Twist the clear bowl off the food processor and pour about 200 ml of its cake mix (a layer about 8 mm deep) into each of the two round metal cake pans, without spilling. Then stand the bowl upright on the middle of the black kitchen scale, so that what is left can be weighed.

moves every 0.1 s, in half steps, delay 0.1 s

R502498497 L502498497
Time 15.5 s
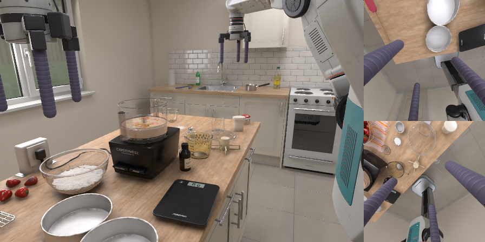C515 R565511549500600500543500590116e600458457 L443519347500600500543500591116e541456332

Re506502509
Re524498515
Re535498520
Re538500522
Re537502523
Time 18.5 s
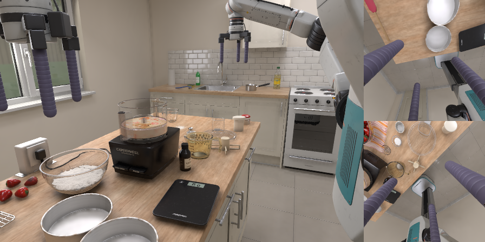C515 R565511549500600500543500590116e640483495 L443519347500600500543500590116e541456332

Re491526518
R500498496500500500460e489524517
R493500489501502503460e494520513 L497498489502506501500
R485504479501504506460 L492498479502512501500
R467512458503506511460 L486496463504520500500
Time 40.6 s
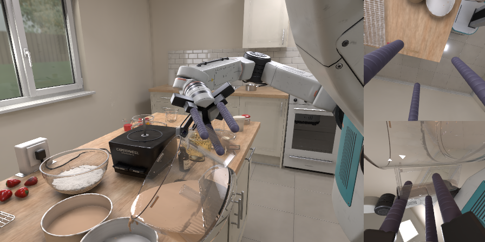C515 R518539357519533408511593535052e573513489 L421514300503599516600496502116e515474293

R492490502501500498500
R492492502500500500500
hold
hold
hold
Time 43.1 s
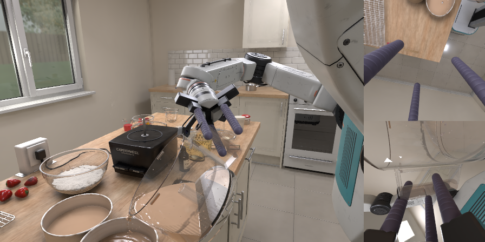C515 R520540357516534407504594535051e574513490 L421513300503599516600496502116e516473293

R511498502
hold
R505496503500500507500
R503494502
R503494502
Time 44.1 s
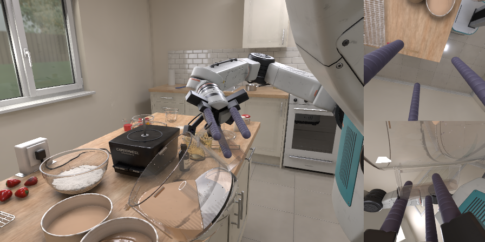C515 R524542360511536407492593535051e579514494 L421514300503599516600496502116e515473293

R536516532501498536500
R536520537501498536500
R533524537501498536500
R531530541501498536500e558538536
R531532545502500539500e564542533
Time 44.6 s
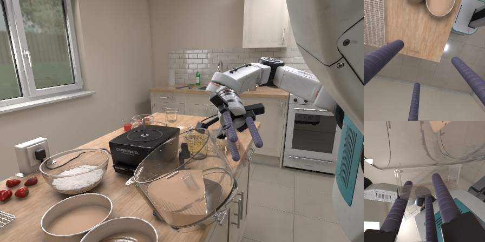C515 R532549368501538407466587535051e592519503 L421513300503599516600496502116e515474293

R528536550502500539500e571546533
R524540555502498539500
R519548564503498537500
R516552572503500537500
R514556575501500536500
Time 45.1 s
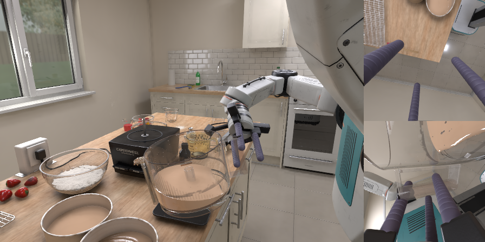C515 R538560382491537407444575535051e612531512 L421513300503599516600496502116e515474293

R511556577502498534500
R507552573503498530500
R501546567503500525500
R498538553502500520500
R495528542
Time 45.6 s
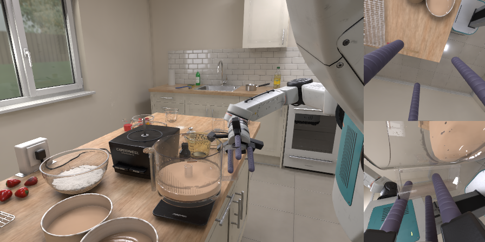C515 R539576402483534408430561536051e632542514 L421513300503599516600496502116e515474293

R497516527
R499504516
R500498507
hold
hold
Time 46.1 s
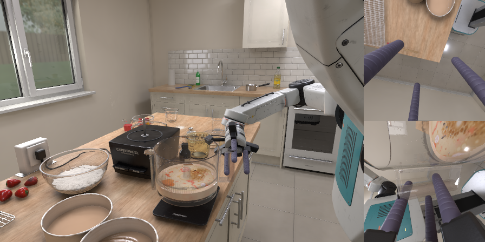C515 R538582409483534408429561536051e635543514 L421513300503599515600496502116e515474293

hold
hold
R501500498
R501508498
R504518498
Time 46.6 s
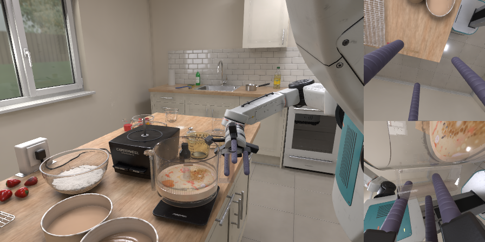C515 R538583409483534408429560536051e635543514 L421513300503599515600496502116e515474293

R504524498
R501524498
R502520501e501518498
R502514501
R503508499
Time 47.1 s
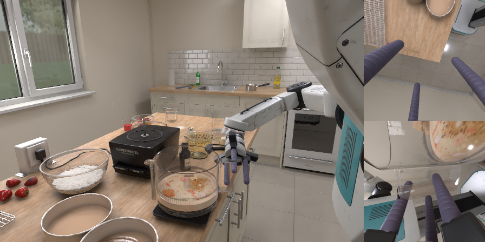C515 R538590408483534408429561535051e634546513 L421513300503599515600496502116e515474293

R503502499501500510500
R502502501
R502502501500500507500
R503500499500500504500
hold
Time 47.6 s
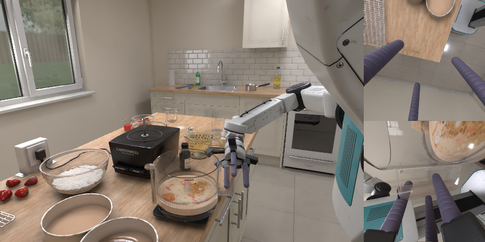C515 R538593408483534407430562535051e633547513 L421513300503599515600496502116e515474293

hold
hold
R504498500503498502513
R507500500
R507500500
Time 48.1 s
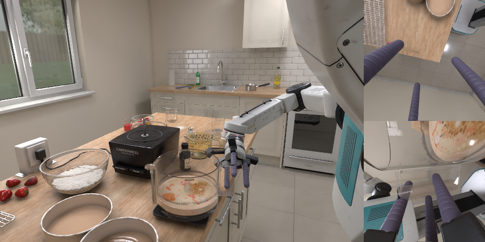C515 R538593408483534407430562535058e633547513 L421513300503599515600496502116e515474293

R505500503
R505496510
R507490523
R510482544
R517474560500500500540
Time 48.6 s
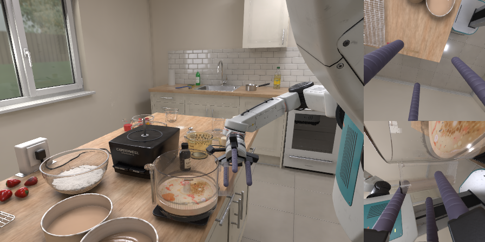C515 R540592412483534408429561536064e636546513 L421514300503599516600496502116e515474293

R522464563500500500540
R525454558500500500540
R530442542500500500540
R533434526500498500522
R534434517
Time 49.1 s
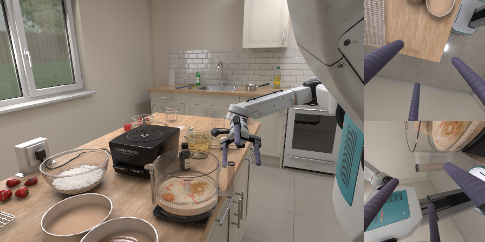C515 R546579427482535408429560536115e650542512 L421513300503599516600496502116e515474293

R531438515
R524456510498500499500
R515472507
R508486503
hold
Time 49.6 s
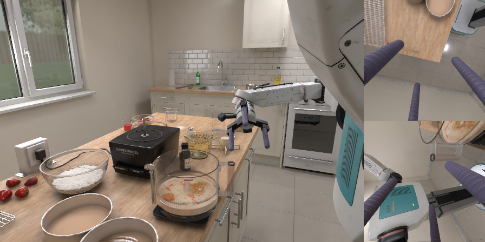C515 R552567431482535408429561536116e659539509 L421513300503599516600496502116e515474293

hold
hold
hold
hold
hold
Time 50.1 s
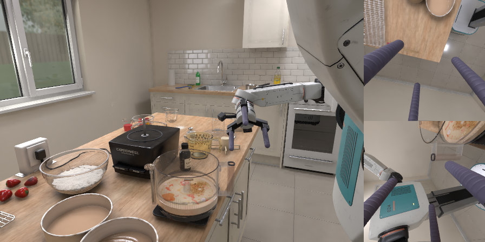C515 R552567430483534408429561536116e659539509 L421513300503599515600496502116e515474294

R502498497
hold
hold
hold
hold
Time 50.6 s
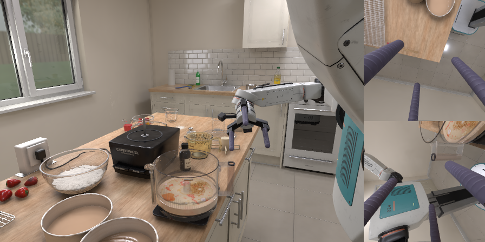C515 R552567430483534408429561536116e659539509 L421513300503599515600496502116e515474294

hold
hold
hold
hold
hold
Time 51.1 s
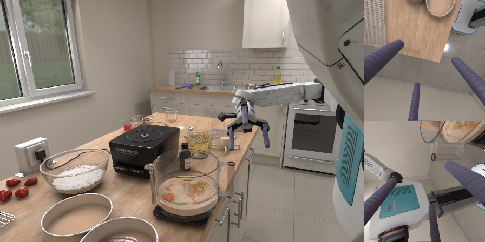C515 R552567430483534408429561536116e659539509 L421513300503599515600496502116e515474294

hold
hold
hold
hold
hold
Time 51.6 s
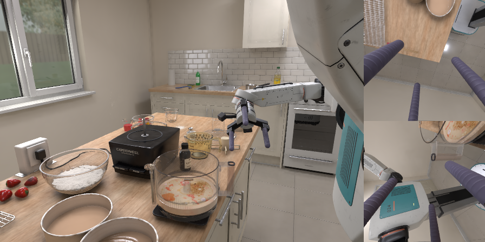C515 R552567430483534408429561536116e659539509 L421513300503599515600496502116e515474293

hold
hold
hold
hold
hold
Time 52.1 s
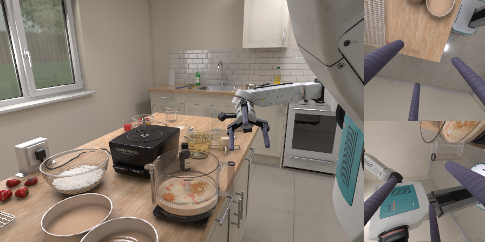C515 R552567430483534408429561536116e659539509 L421513300503599515600496502116e515474293

done
